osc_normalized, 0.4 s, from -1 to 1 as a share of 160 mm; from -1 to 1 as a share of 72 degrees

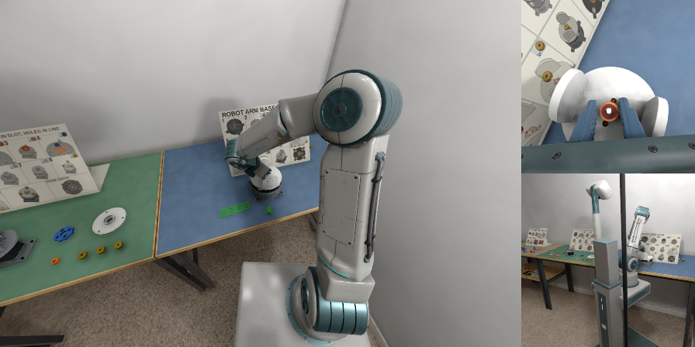R 496 147 104, 39 -42 -82, -73 -69 0, 28. Base. Head 2 48. Camera 2 153 643, 67 2 -74, 4 -100 0

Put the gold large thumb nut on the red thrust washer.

[0.000, -0.011, 0.186, -0.007, -0.007, 0.007, 0.49, 0.000, 0.000, 0.000, 0.000, 0.000]
